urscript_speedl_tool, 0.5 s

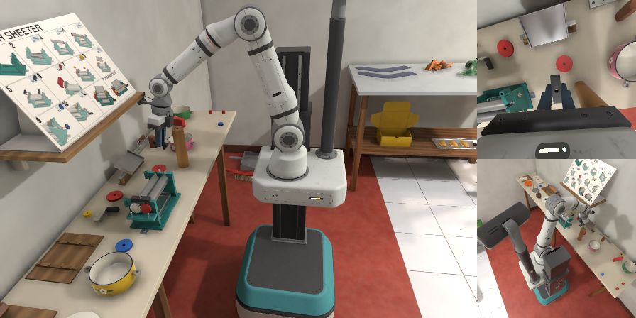R -335 569 1116, -19 98 -2, 29 7 95, 17. Base. Camera 713, -3 51 86, 100 6 0

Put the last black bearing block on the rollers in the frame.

speedl(in_tool([-0.100, -0.228, -0.032, -0.12, -0.30, -0.21]), a=5)
rq_move(237)
set_base([0.000, 0.000, 0.000])
